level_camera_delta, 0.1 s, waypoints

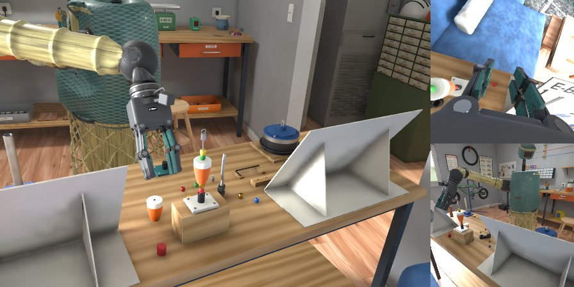R -93 378 652, 27 81 -52, -89 0 -46, 42. Camera 613, 2 44 90, 100 -5 0

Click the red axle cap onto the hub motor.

R501588500500500500499
